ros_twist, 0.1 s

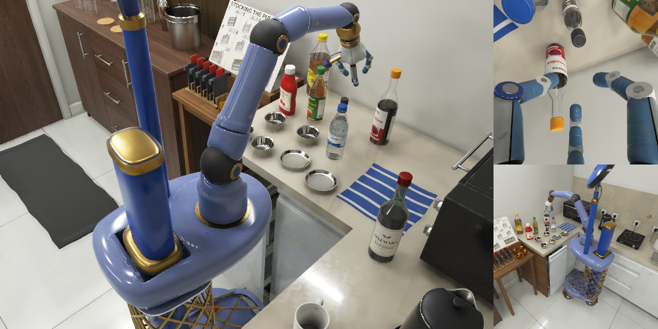R 668 101 769, 41 4 -91, 63 71 31, 52, tips 0 -34 147, 30 17 146, -29 17 146. Base. Camera -400 -749 1480, 45 62 -65, 81 -58 1

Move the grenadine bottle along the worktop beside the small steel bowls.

twist: {linear: {x: 0.091, y: -0.095, z: 0.090}, angular: {x: 0.41, y: -0.05, z: -0.59}}
gripper: {position: 0.051}
thumb: {thumb_x: 0.000, thumb_y: 0.000, thumb_z: 0.000}
index: {index_x: 0.000, index_y: 0.000, index_z: 0.000}
middle: {middle_x: 0.000, middle_y: 0.000, middle_z: 0.000}
cmd_vel: {linear: {x: 0.000, y: 0.000}, angular: {z: 0.00}}
